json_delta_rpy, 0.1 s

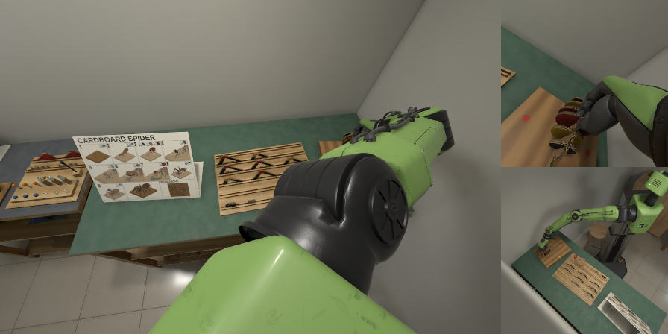R 64 -793 144, -1 -3 -100, 61 -80 1, 2, tips 15 36 124, 23 53 125, 7 53 125, -10 43 55. Base. Head -52 58. Camera 92 -55 808, 33 -42 -85, -79 -62 0

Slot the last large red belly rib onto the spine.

{"arm": {"grip": 0.00, "thumb": {"thumb_x": -0.5, "thumb_y": -4.5, "thumb_z": 1.0}, "index": {"index_x": 0.1, "index_y": 2.6, "index_z": 0.6}, "middle": {"middle_x": 0.4, "middle_y": 2.1, "middle_z": 0.6}}}
